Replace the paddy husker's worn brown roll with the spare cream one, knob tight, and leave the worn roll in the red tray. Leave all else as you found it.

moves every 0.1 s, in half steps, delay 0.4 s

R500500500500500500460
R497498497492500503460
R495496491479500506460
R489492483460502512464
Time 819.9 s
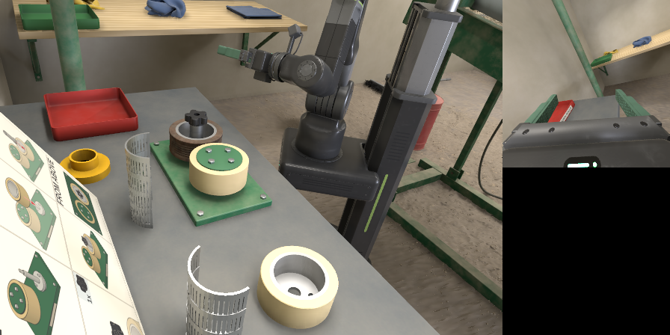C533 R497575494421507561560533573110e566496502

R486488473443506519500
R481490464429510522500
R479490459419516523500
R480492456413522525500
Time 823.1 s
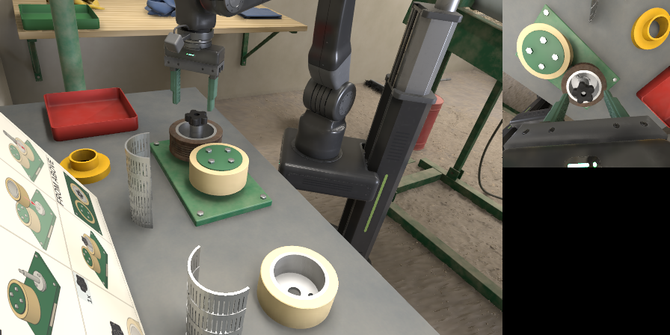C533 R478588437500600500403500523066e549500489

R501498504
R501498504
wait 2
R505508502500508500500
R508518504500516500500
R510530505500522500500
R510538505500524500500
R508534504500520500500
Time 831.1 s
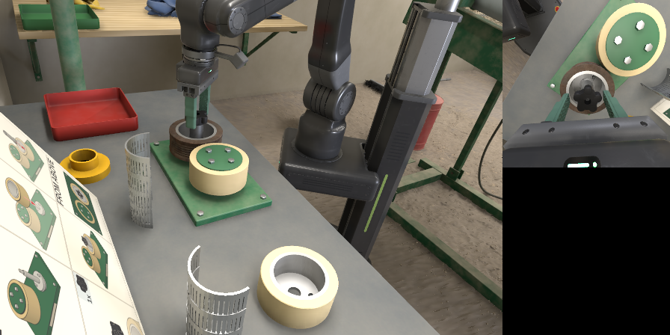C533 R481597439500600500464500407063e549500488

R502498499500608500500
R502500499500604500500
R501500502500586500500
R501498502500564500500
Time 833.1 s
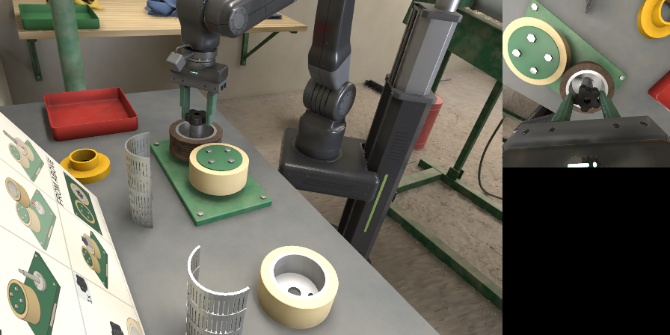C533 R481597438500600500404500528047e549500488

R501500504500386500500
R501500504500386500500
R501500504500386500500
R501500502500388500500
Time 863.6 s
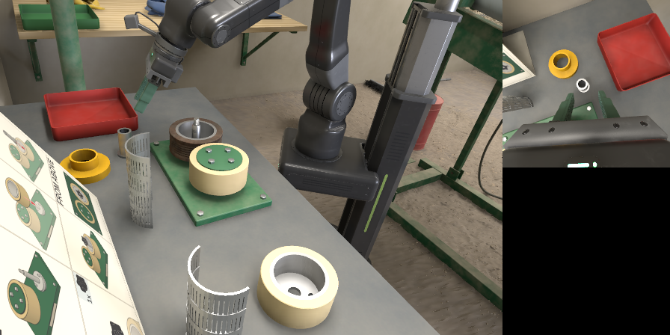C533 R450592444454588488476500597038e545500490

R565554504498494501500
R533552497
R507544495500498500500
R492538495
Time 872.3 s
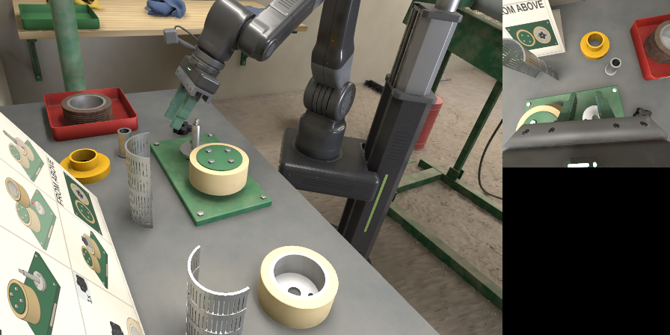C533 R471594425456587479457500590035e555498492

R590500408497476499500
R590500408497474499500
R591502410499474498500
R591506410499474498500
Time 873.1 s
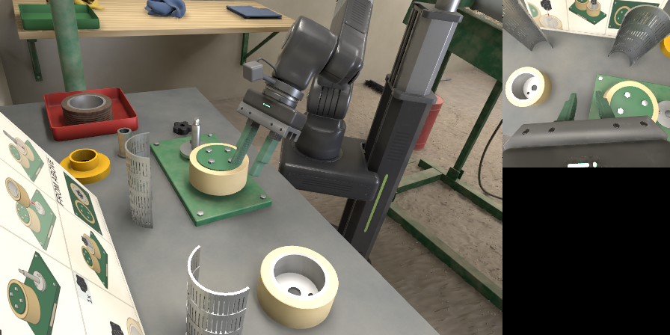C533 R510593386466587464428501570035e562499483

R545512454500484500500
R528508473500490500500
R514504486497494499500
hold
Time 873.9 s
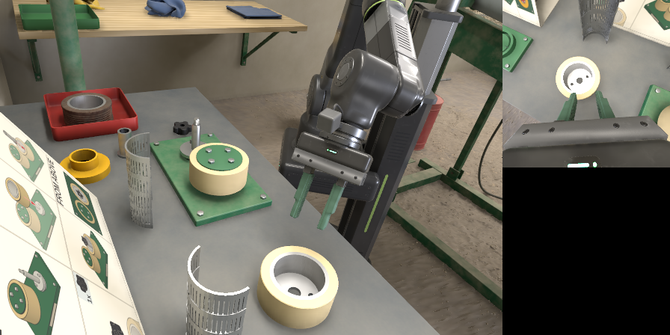C533 R533598362476587456413500549035e567505467

R468522488500498500500
R455536480
R450544474500498500500
R461546474
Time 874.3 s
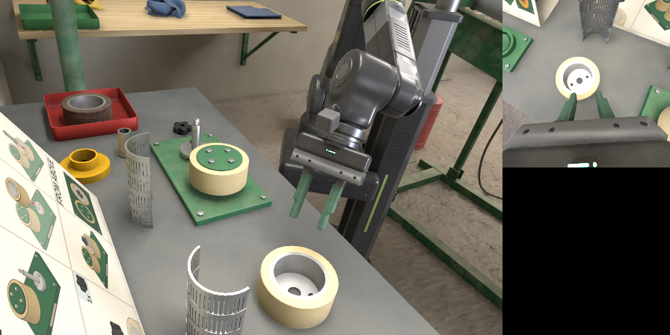C533 R533598362476587456413500549035e567505467

R475540479
R486534486
R489530487
R491528486
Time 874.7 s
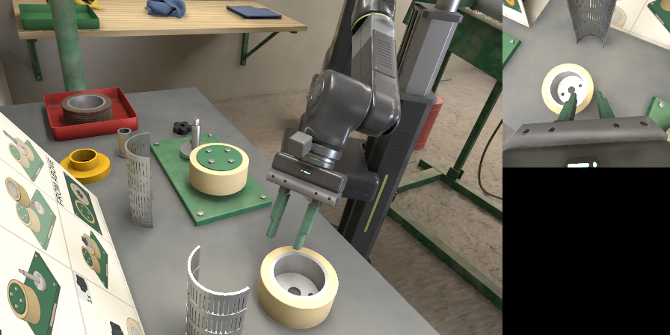C533 R523606357476587456412500548035e563508459

R493524488
R496514495
hold
R499498503
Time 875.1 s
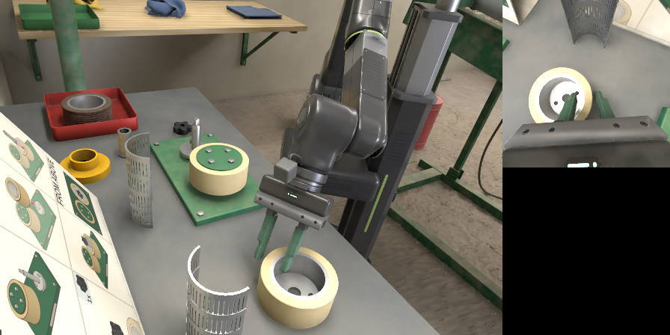C533 R520614353476587456412500548035e561513452

R501498502500500500465
hold
hold
hold
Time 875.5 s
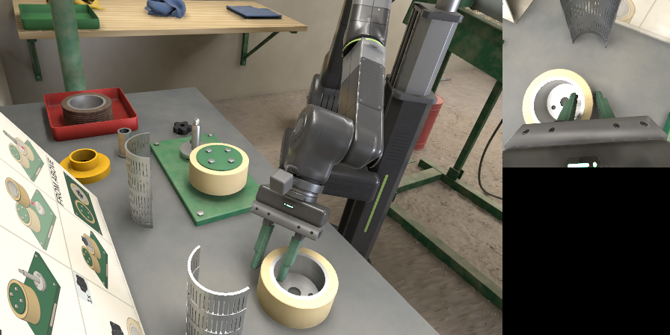C533 R520617352476587456412500548035e560515449

hold
hold
hold
hold
hold
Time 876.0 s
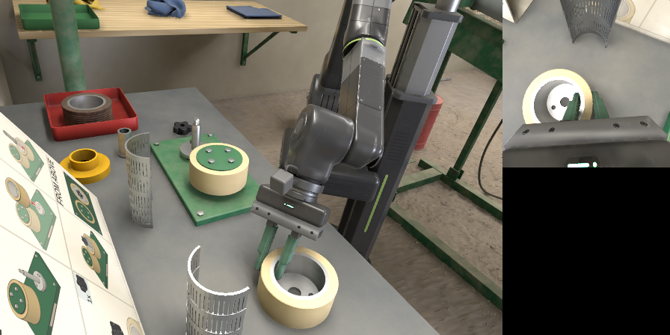C533 R520617352476587456412500548023e560515449

R498498501
R497498503
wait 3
R499482503
R495462508500502500500
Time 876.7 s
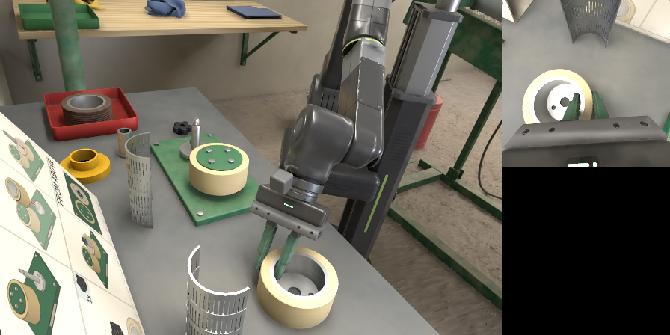C533 R519617352476587456412500548023e560515449

R485440524497508499500
R475428543497516499500
R464424564497522499500
R455426582499528498500
R449428593499530498500
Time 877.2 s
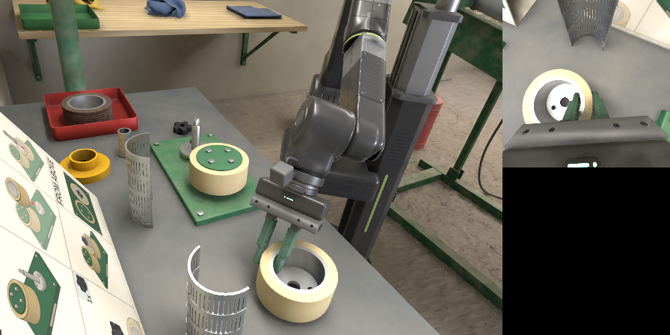C533 R518612353475587457413499549023e560514451

R448434598499532498500
R448442604497532499500
R450448608498532501500
R453454611500532500500
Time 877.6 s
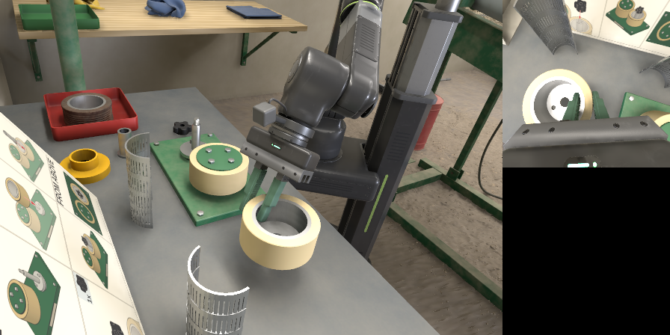C533 R510597368468587462423499563023e560506464

R453460611499530498500
R453466615499530498500
R453472617499530498500
R456480618498530501500
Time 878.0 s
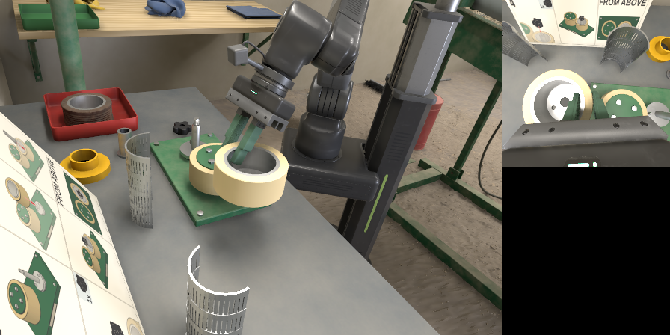C533 R499586390460587470440500580023e561500481

R456486620498530501500
R458494619498528501500
R461504616499526498500
R470512605500524500500
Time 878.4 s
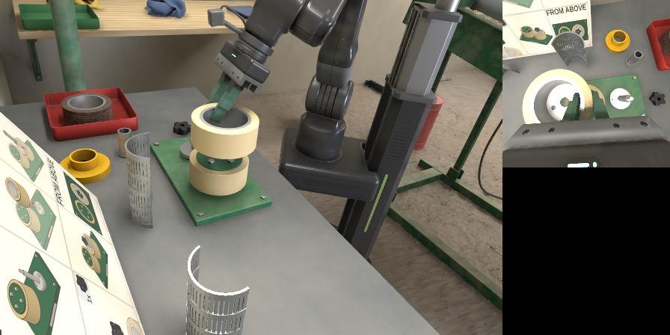C533 R489580414455587480458500591023e563497495

R476518585498518501500
R485520559498512501500
R491520535
R497512514500504500500
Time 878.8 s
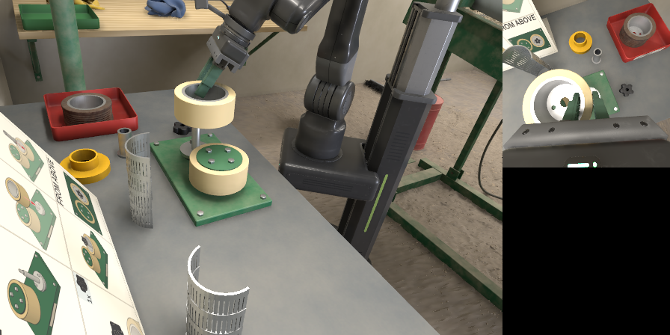C533 R480580439452587489478500598023e567496506

hold
R502496499497500499500
hold
R501496502496500501500
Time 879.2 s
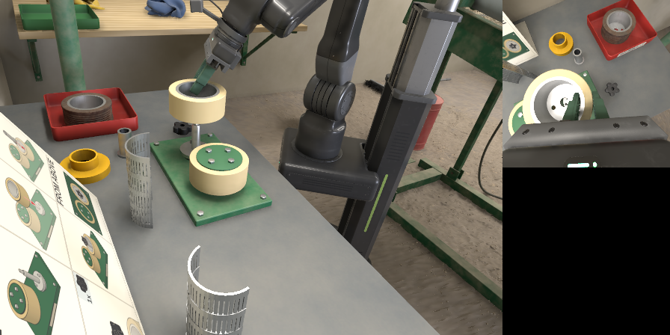C533 R477585450451587493485499599023e568495509

hold
hold
R502508499
R502518499
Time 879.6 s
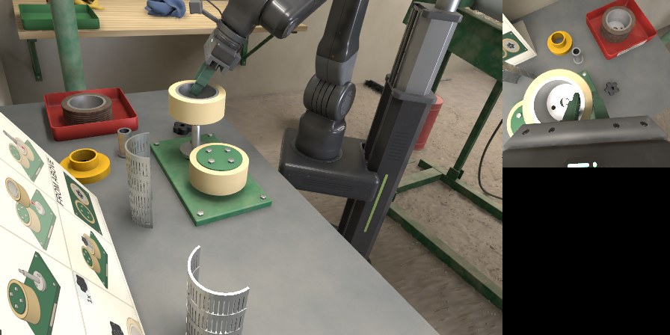C533 R477585450452587494486499599023e568495508

R503524501
R503522501
R501522502
R501522502
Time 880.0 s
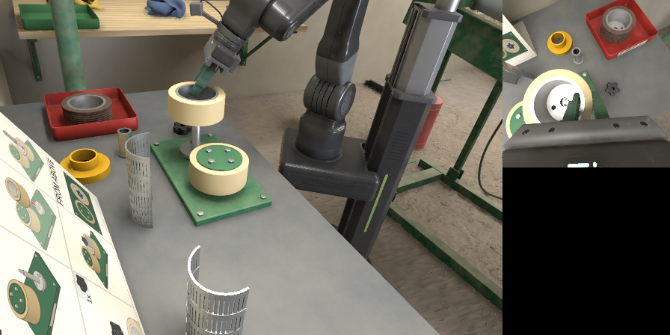C533 R476587450451587493486500599023e568495508

R503526501
R503528501
R501532502
R501534502
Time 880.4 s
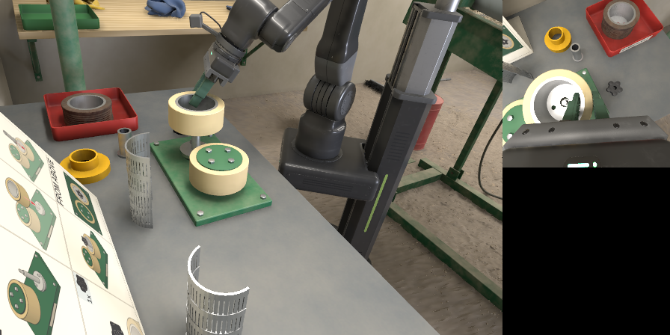C533 R476592450451587493486500599023e566496505

R503534501
R503528501
R503514501
hold
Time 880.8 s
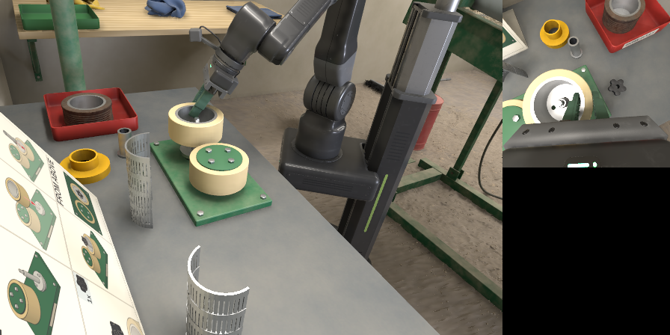C533 R476600450451587493486500599023e563496502

hold
hold
R500500500
R500506500
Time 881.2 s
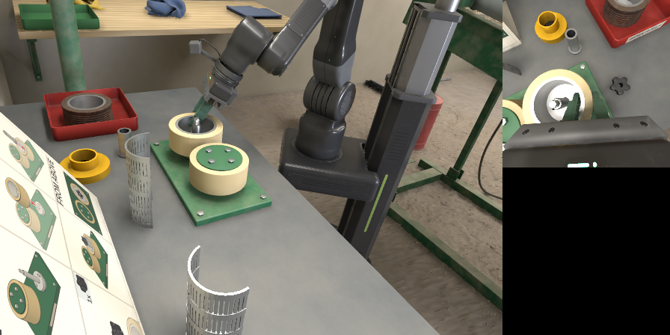C533 R476605450451587493486500599023e560497499

R503508501
R503508501
R503508501
R501510502500500500512
hold
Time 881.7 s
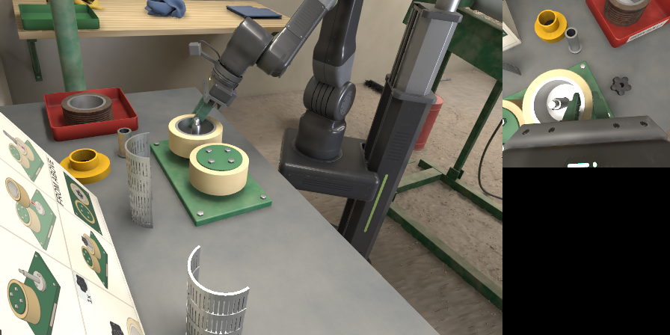C533 R476606450451587493486500599023e559497498

hold
hold
hold
hold
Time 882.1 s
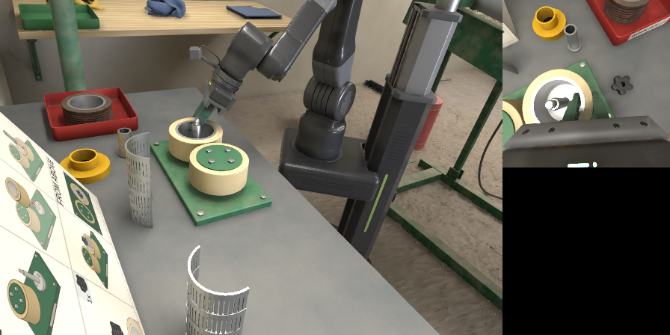C533 R477608450451587493486500599025e558497497

R510484503
R518468504
R525450504
R522442501500500500515
R504436492499498498500
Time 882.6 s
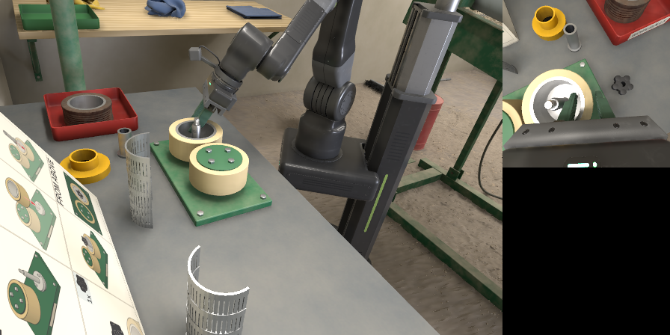C533 R477608450451587493486500599035e558497497

R479434482499496498500
R447442472499496498500
R424456466500494500500
R404480465502494499500
